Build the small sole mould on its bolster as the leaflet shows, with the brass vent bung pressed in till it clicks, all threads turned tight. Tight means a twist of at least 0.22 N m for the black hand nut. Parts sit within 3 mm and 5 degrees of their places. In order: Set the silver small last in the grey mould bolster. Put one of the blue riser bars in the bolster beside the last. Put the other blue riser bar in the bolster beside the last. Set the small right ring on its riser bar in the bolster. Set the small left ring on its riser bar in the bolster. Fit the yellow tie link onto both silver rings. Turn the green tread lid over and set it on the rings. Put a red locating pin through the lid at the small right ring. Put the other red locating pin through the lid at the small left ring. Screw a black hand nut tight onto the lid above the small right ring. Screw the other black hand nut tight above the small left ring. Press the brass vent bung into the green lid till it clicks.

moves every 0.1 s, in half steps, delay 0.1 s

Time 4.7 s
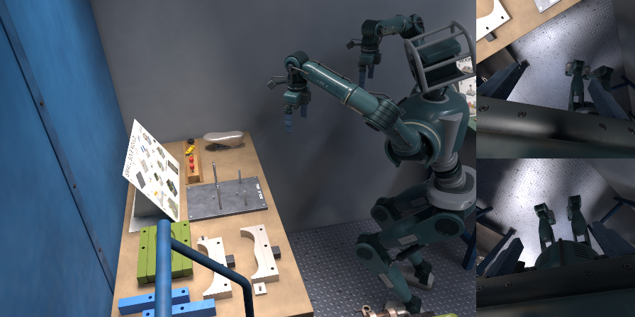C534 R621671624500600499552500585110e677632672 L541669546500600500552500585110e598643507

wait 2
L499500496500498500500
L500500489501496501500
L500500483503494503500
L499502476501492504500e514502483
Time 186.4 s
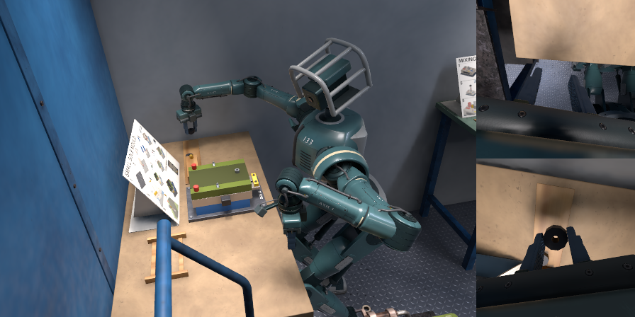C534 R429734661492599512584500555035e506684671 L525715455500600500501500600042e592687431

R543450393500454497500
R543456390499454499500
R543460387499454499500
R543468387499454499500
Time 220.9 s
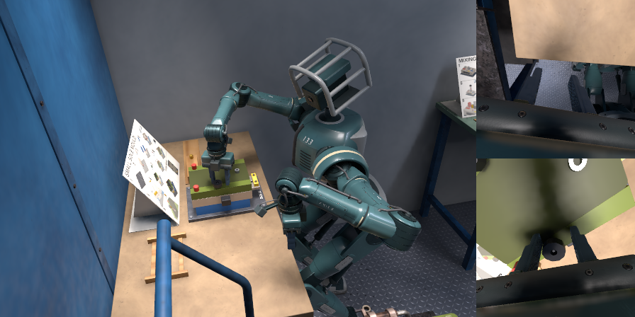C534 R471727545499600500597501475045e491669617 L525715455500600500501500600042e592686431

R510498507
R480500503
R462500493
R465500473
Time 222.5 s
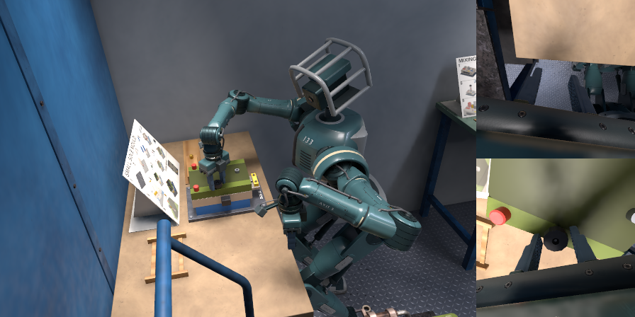C534 R467726540500600500569500572044e489676612 L525715455500600500501500600042e592686431

hold
R500500500500500500495
hold
R500500500500500500495
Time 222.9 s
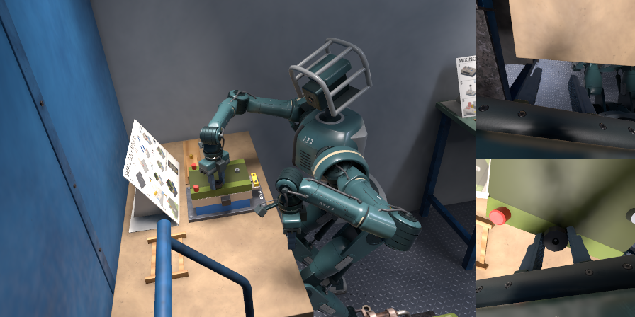C534 R467726540500600500569500573036e489676612 L525715455500600500501500600042e592686431

hold
R500500500500500500495
R500500500500508500500
R500500500500544500500
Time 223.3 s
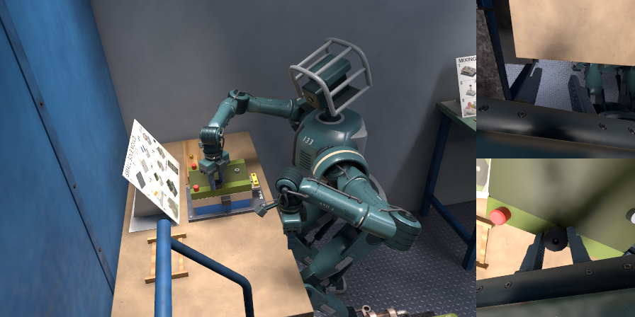C534 R467726540500600500569500572035e489676612 L525715455500600500501500600042e592686431

R500500500500584500500e506482497
R500500500500604500500
R500500500500608500500
R500500500500608500500
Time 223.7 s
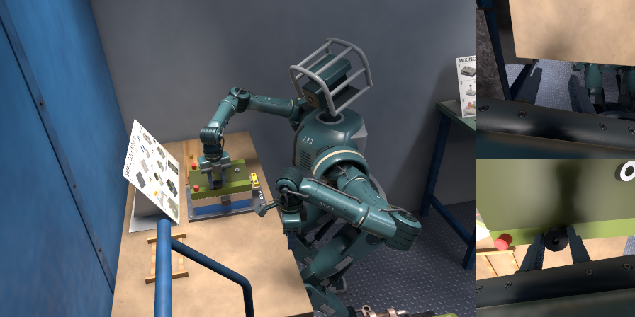C534 R467726540500600500598500519035e490673612 L525715455500600500501500600042e592686432

R500500500500608500500
R500500500500608500500
R500500500499608501500
R500500500499608501500
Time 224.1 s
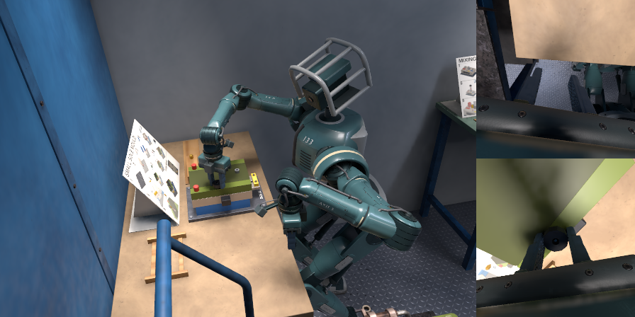C534 R467727540500600500581500442035e491670612 L525715455500600500501500600042e592686431

R500500500500608500500e511476494
R500500500500608500500
R500498500500608500500
R500498500500608500500
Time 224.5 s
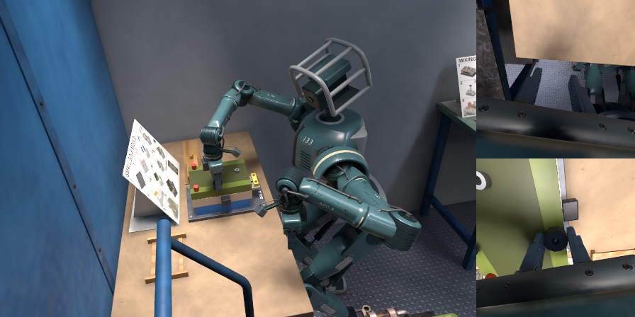C534 R467727540500600500514500401035e493665611 L525715455500600500500500600042e592687431

R500498500500608500500
R500498500500608500500
R500498500500600500500
R500498500500564500500
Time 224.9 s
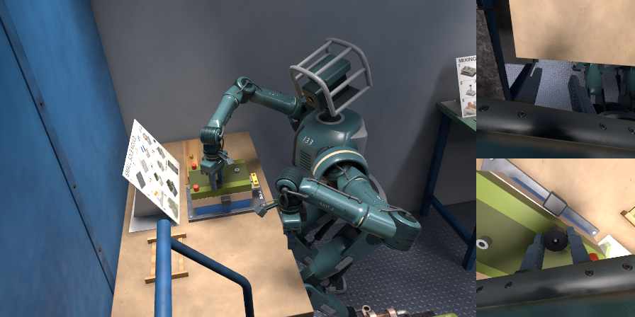C534 R467727540500600500432500426035e496661609 L525715455500600500500500600042e592687431

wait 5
R500496500
hold
hold
R500496500501526501500
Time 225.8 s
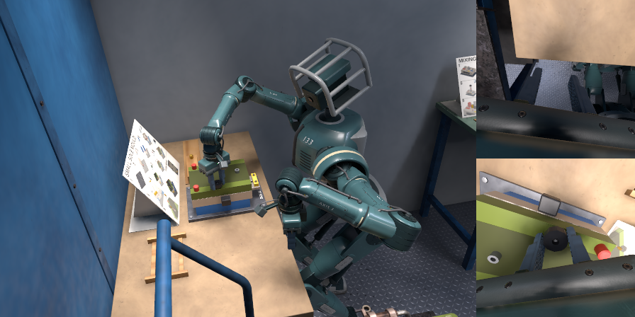C534 R467727540500600500425500434035e497660609 L525715455500600500501500600042e592687431

R500496500501546501500
R500496500500534500500
hold
R500496500500502500500
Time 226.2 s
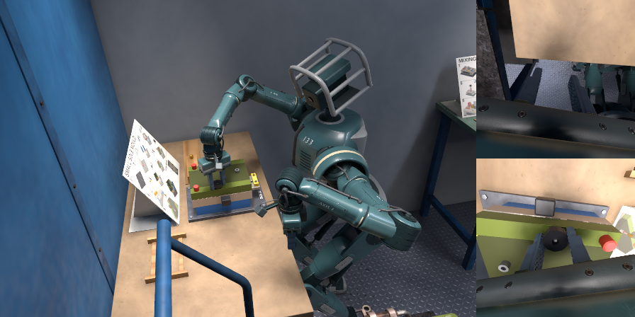C534 R467727540500600500412500452035e497659608 L525715455500600500501500600042e592687431

hold
R500496500500500500510
R500496500500500500509
hold
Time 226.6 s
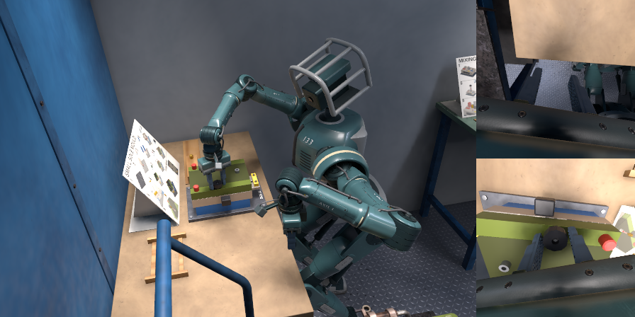C534 R467726540500600500412500452044e497659608 L525715455500600500501500600042e592687431

hold
R500502500500494500500
R501502501500460500500
R501500501500422500500
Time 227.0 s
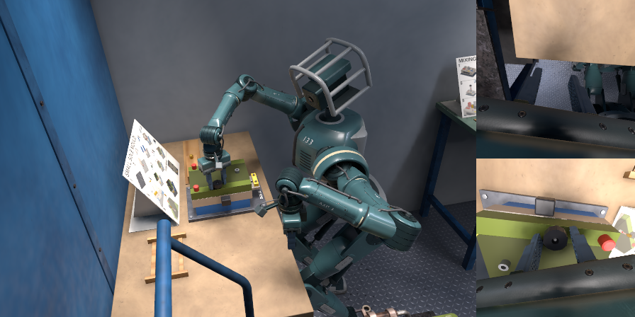C534 R467726540500600500415500447044e497659608 L525715455500600500501500600042e592687431

R500500500500404500500
R500502500500402500500e490514504
R500500500501402499500
R500500500500402500500
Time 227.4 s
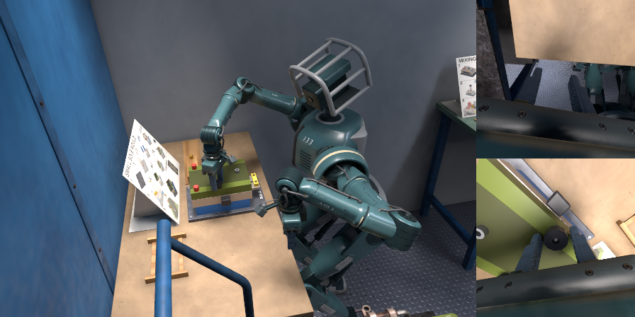C534 R467726540500600500469500405044e495662610 L525715455500600500501500600042e592686431

R500500500500402500500
R500500500500402500500
R500500500500402500500
R499502501500402500500
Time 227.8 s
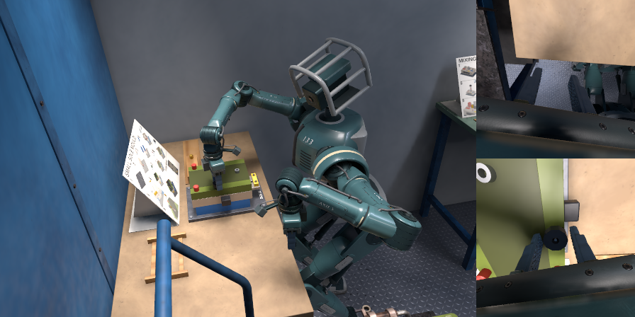C534 R467726540500600500541500409044e493666611 L525715455500600500501500600042e592686432

R500500500500402500500
R500500500500408500500
R500500500500442500500
hold
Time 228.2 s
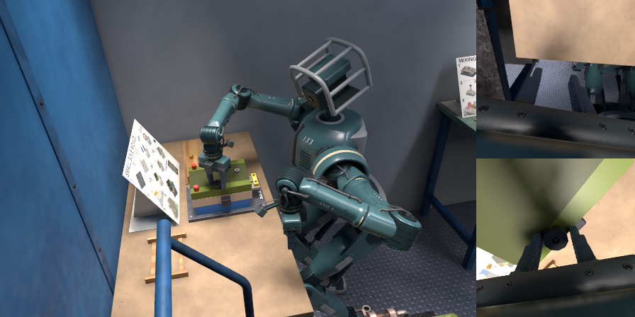C534 R467726540500600500589500455044e491670612 L525715455500600500500500600042e592686432

hold
R499500499500500500495
hold
R500500500
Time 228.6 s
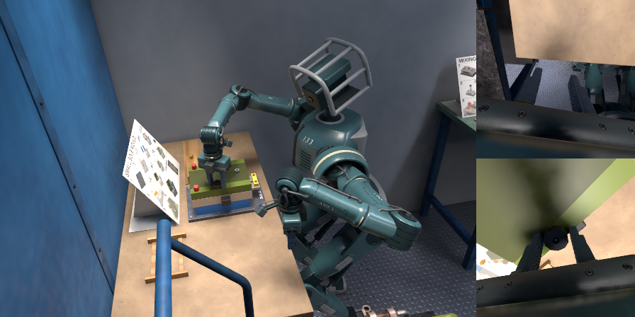C534 R467726540500600500591500458039e491671612 L525715455500600500501500600042e592686432

R500500500500502500495
hold
R500498500501500501495
hold
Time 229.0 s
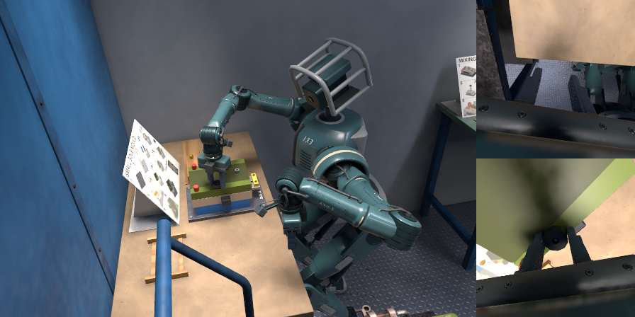C534 R467726540500600500591500458035e491671612 L525715455500600500501500600042e592686432

R500498500500500500495
R500498500500506500500
R500498500500538500500
R500498500500574500500e508480497
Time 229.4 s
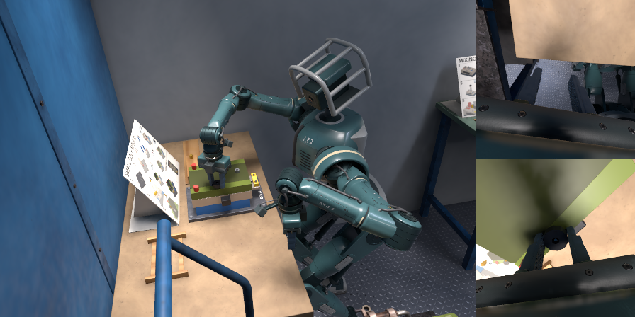C534 R467726540500600500588500453035e491670612 L525715455500600500501500600042e592686432

R500498500500590500500
R500498500499592501500
R500498500499594501500
R500498500500594500500
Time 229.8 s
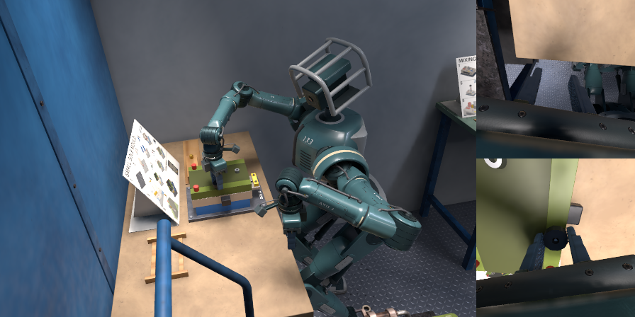C534 R467726540500600500541500409035e493667611 L525715455500600500501500600042e592686432

R500498500500594500500
R500498500500592500500
R500498500500592500500
R500498500500594500500
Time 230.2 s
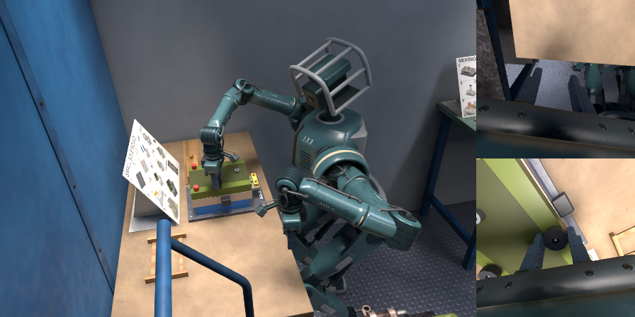C534 R467726540500600500473500404035e494664610 L525715455500600500501500600042e592686432

R500498500500594500500
R500498500500586500500
R500498500500554500500
R500498500500520500500
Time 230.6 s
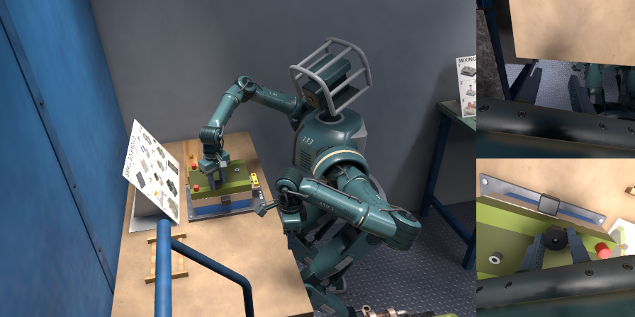C534 R467726540500600500420500439035e496660609 L525715455500600500501500600042e592686432

hold
hold
R500498500501524501500e510486493
R500498500501546501500
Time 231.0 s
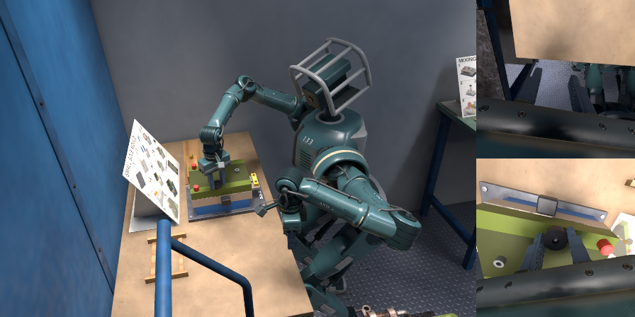C534 R467726540500600500417500444035e497660609 L525715455500600500501500600042e592686432

R500498500500536500500
hold
hold
R500498500500526500500
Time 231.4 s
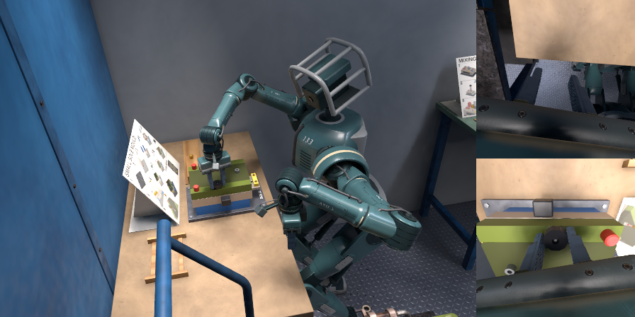C534 R467726540500600500408500462035e498658608 L525715455500600500501500600042e592686432

R500498500500548500500
R501498499500536500500
R501500499500512500505
R500500500500504500505
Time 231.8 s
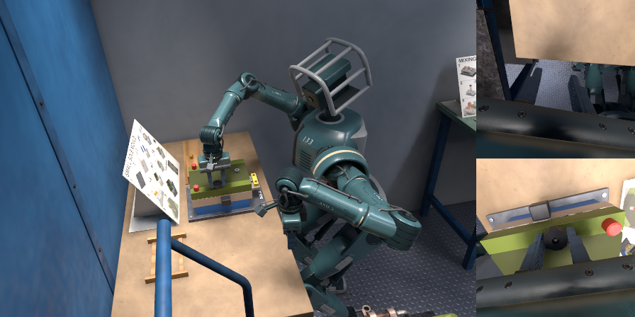C534 R467726540500600500401500483034e499656607 L525715455500600500501500600042e592686432

hold
hold
R500500500500502500505
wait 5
R500502500
hold
hold
R500502500500526500500
R500502500500548500500
R500502500500538500500
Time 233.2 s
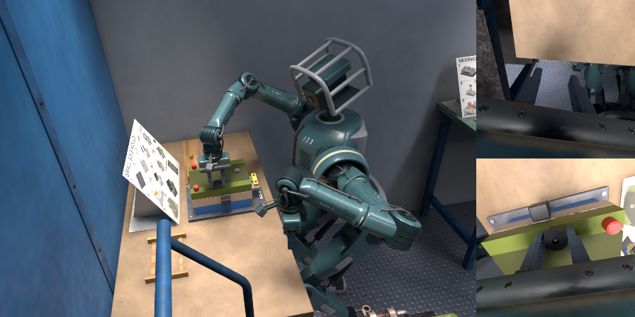C534 R467726540500600500401500490034e499656607 L525715455500600500501500600042e592686432

hold
hold
R500500500500504500510
R500500500501504501509
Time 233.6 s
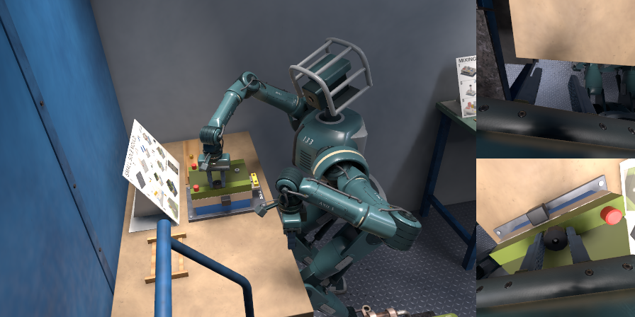C534 R467726540500600500400500505035e500655606 L525715455500600500501500600042e592686432

hold
R500500500500500500500
R500498500
R500482500
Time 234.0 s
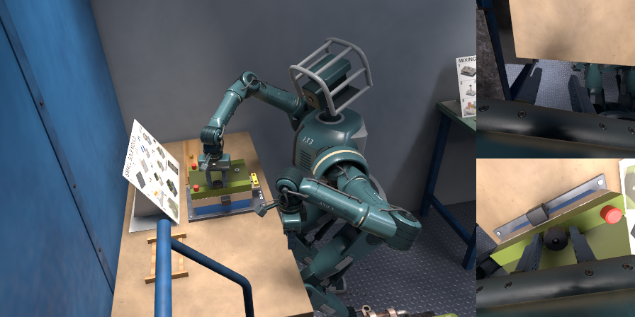C534 R467726540500600501400500507044e500655606 L525715455500600500500500600042e592686432

R499462504
R487448524500504500500
R472448551500506500497
R456462581500508500500
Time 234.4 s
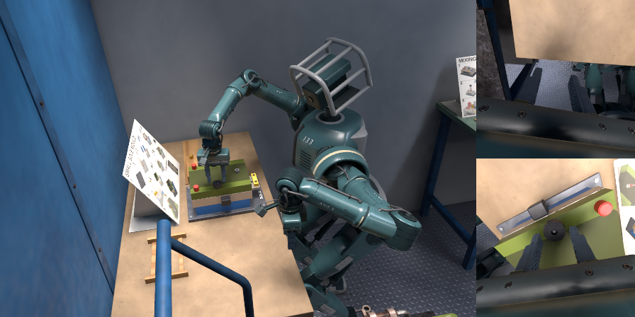C534 R466720542500600501400500508044e501653608 L525715455500600500501500600042e592686432

R448482603500510500496
R445496614500512500500
R445502617500512500500
R448510617500510500500
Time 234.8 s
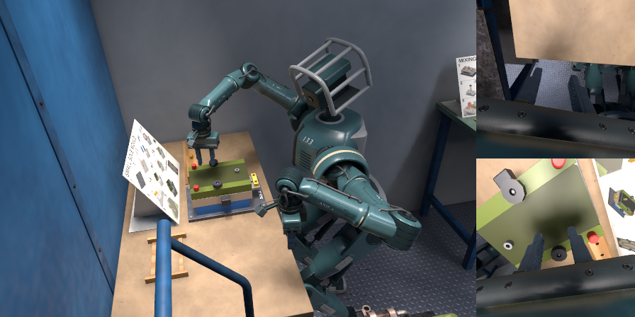C534 R455714563500600500401500515038e501651623 L525715455500600500501500600042e592686432

R450516617500510500496
R452524616503510500500
R452530613503510500500
R453536612500510500500e496538558
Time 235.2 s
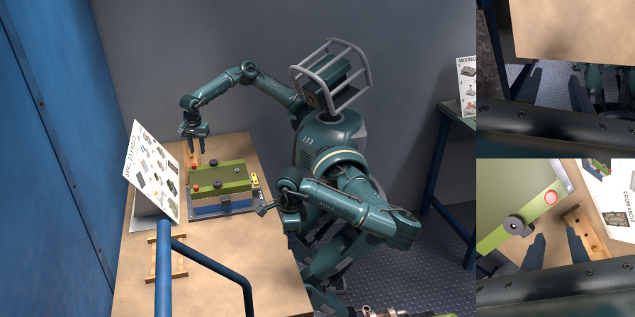C534 R444717589500600500403500523034e501655638 L525715455500600500501500600042e592686432

R455544610500510500500e496544555
R460554605500510500500e491554551
R463560593501512501497e493554544
R472560576501512501500
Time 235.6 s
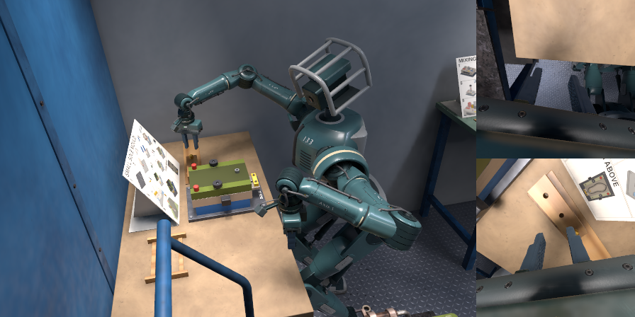C534 R435727612500600500405500530034e500665650 L525715455500600500501500600042e592686432

R480552554501508501500
R490530527500504500500
hold
hold
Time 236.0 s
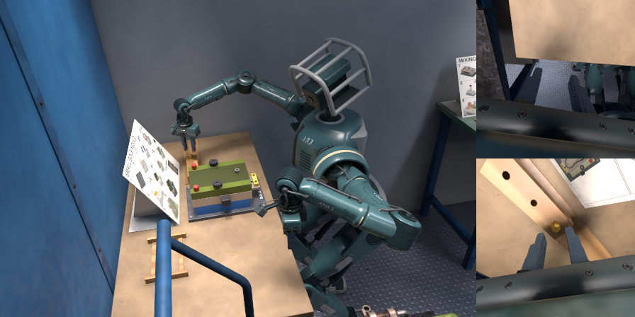C534 R430738625500600500407500536031e499672654 L525715455500600500501500600042e592686432

hold
hold
R500518500
R501534499500500500497
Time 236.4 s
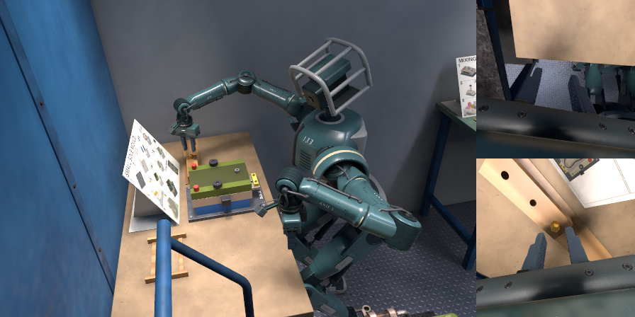C534 R430738625500600500407500536031e499672654 L525715455500600500501500600042e592686432

R500540500
R500536500e497524508
R500530500e497524508
R500520500e497516506
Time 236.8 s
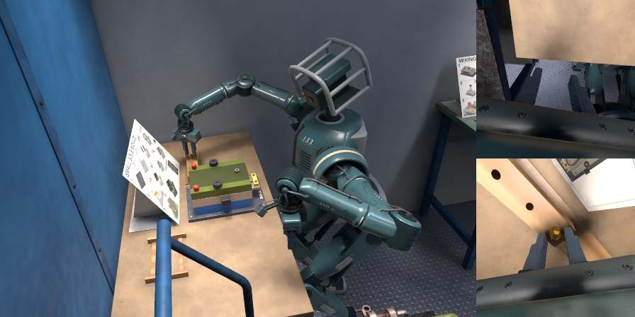C534 R430745625500600501407500536028e498676655 L525715455500600500501500600042e592686432

R500508500
hold
hold
R500500500500500500472
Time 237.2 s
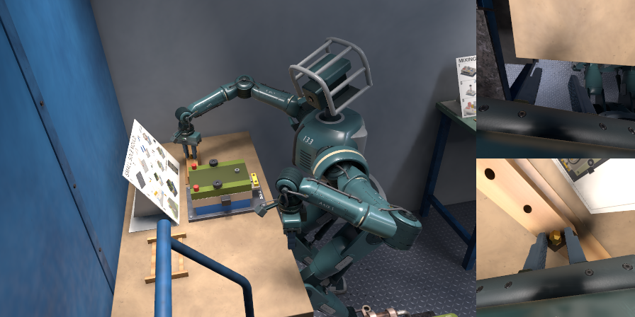C534 R430748625500600500407500536028e497678656 L525715455500600500501500600042e592686432

hold
hold
hold
hold
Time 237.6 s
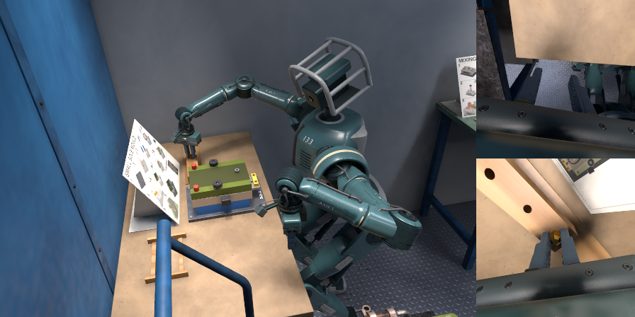C534 R430748625500600500407500536016e497678656 L525715455500600500501500600042e592686432

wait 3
R500484500
R501464499
R510444487500494500500
R521432473500486500500
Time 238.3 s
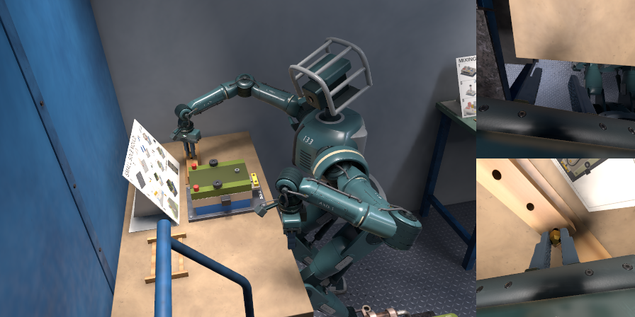C534 R431743624500600500407500536016e498677656 L525715455500600500501500600042e592686432

R540424452500474500500
R555422434500466500500
R565428421500462500500
R571436415501462499500
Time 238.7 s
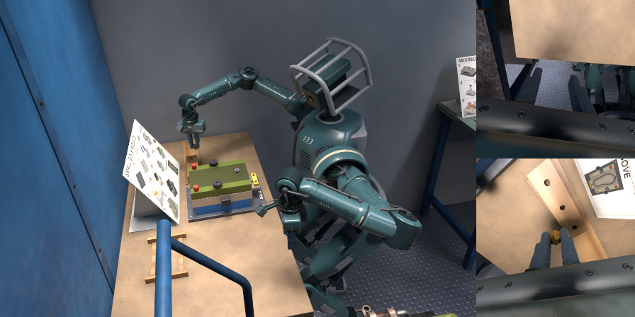C534 R440727613499600500401499516016e501668657 L525715455500600500501500600042e592686432

R575448411501464499500
R576456410499464499500e509464475
R581464408499462499500
R582472407499460499500
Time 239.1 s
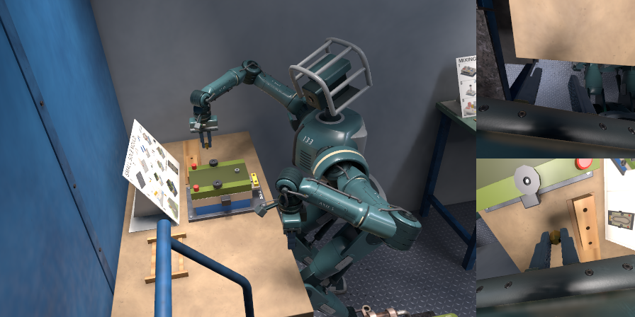C534 R457716593499600500401500488016e504660653 L525715455500600500501500600042e592686432

R582484407500460500500
R582494407500458500500
R581506408500454497500
R575520414500454497500
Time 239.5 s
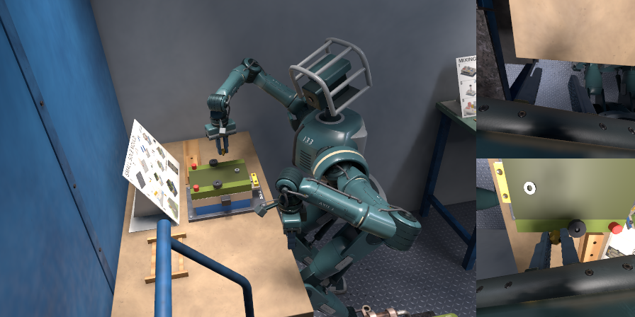C534 R475713573499600501410500457016e503655644 L525715455500600500500500600042e592686431

R555532439499466499500
R531536466497478500500
R511526486
R503510494500498500500
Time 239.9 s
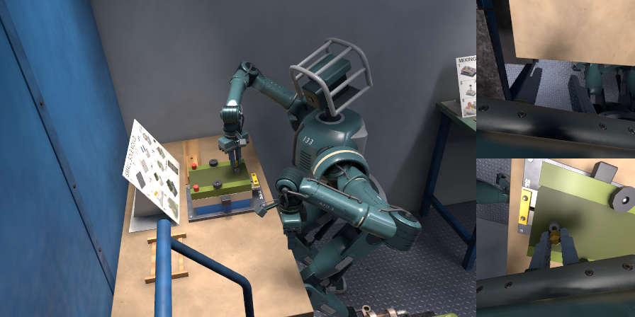C534 R485719561500600500422500438016e500656635 L525715455500600500501500600042e592686431

R500500500
hold
hold
hold
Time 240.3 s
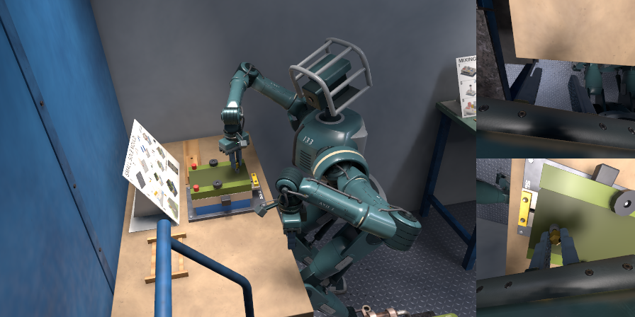C534 R485720561500600500422500438016e500656635 L525715455500600500501500600042e592686431

R500508500
R500516503
R500518503
R500516500
R499520499501500499500
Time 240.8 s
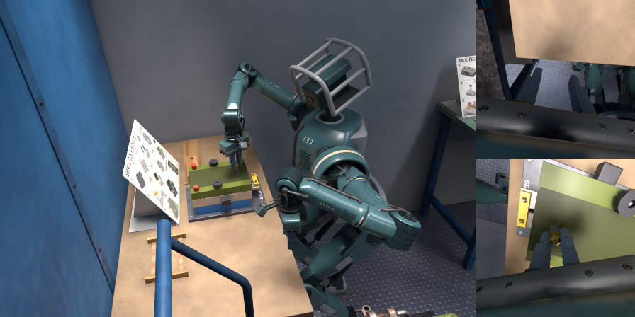C534 R485722562500600500422500438016e499657635 L525715455500600500501500600042e592686432

R499526499
R499526499
R499530499
R499532499
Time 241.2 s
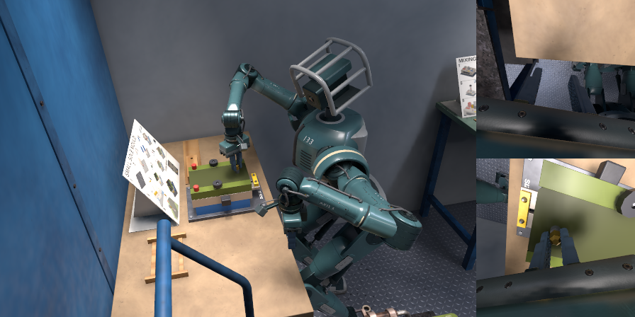C534 R485723562500600501422500438016e499657635 L526715455500600500501500600042e592686432

hold
hold
hold
R497512497499500499500
